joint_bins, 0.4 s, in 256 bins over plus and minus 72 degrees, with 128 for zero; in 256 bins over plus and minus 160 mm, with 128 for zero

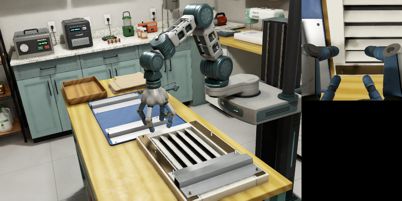R joints -4 -13 16 108 0 55 -29, 576 112 101, 0 0 -100, 70 71 0, 81, tips 0 -50 157, 50 0 157, 0 50 157, -50 0 157. Torso joints 581. Base. Camera 953 1156 650, -30 -88 -37, -93 36 -9

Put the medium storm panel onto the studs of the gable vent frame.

142 133 131 124 128 129 109 128 128 128 128 128 128 128 128 128 128 128 128 128 128 128 128 128
